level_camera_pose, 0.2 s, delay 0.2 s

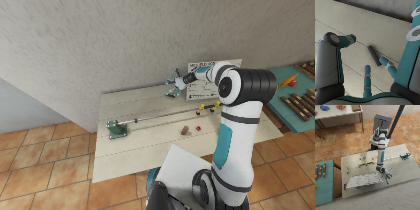R 114 648 583, -56 80 21, 74 60 -29, 76, tips 0 -53 147, 112 -37 129, 24 33 147, -25 35 147, -109 -35 133. Base. Camera 1563, 0 84 55, 100 0 0
R529662396444580521574560471076t500500500i500500500m500500500r500500500l500500500 B500500500

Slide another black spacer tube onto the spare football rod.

R529664396444580521575560472061t500509499m497496499r505492499l496498496
